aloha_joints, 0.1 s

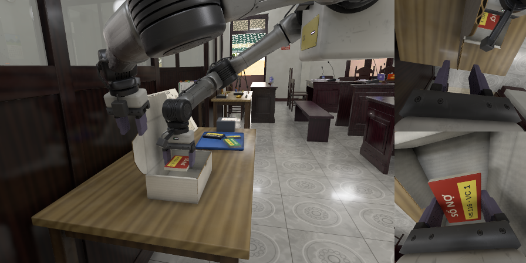R joints 59 9 -95 78 61 -75 -15, 466 32 870, 0 0 -100, 100 0 0, 74. L joints 71 43 -86 94 85 -70 -40, 541 185 1019, 0 -26 -97, -100 0 0, 40. Torso joints 481. Base. Camera 225 758 1172, 23 -94 -26, -97 -23 -3
[1.231, 0.747, -1.508, 1.647, 1.479, -1.217, -0.700, 0.43, 1.025, 0.149, -1.667, 1.363, 1.065, -1.311, -0.263, 0.79, 0.481, 0.000, 0.000, 0.000]

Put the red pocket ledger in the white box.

[1.231, 0.746, -1.507, 1.646, 1.479, -1.217, -0.701, 0.43, 0.968, 0.118, -1.682, 1.244, 1.035, -1.238, -0.318, 0.73, 0.481, 0.000, 0.000, 0.000]
